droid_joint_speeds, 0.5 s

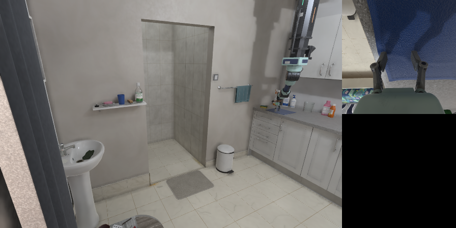R joints -40 41 43 0 -84 -50, 429 356 937, 0 0 -100, 100 0 0, 60. Torso joints 440. Base. Camera -1976 -1127 1630, 40 87 -30, 91 -42 0

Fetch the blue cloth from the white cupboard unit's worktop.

[-0.01, 0.08, -0.26, 0.00, 0.17, 0.01, 0.37, -0.001, 0.000, 0.000, 0.000]
